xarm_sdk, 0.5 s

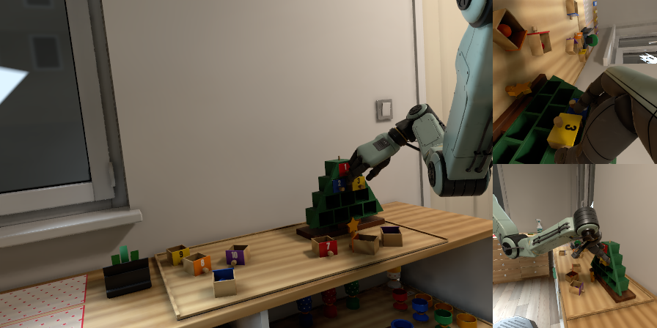R 185 -650 190, 38 -59 -72, 83 55 -1, 42, tips 20 14 148, 19 98 150, 8 52 88, -13 49 78. Base. Camera 372 508 391, 16 -98 -10, -98 -15 -10
arm.set_servo_cartesian([185.3, -650.1, 189.7, -179.3, 44.3, 123.9])
arm.set_gripper_position(312)
arm.move_thumb(19.5, 13.6, 148.5)
arm.move_index(19.5, 97.6, 150.2)
arm.move_middle(8.3, 52.4, 88.5)
arm.move_ring(-13.3, 48.7, 78.0)
base.move(0.0, 0.0, 0.0)

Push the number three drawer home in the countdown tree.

arm.set_servo_cartesian([150.0, -650.7, 187.8, -179.9, 47.9, 119.8])
arm.set_gripper_position(305)
arm.move_thumb(19.4, 14.9, 148.5)
arm.move_index(18.9, 97.0, 150.2)
arm.move_middle(8.3, 52.4, 89.6)
arm.move_ring(-13.3, 48.2, 79.7)
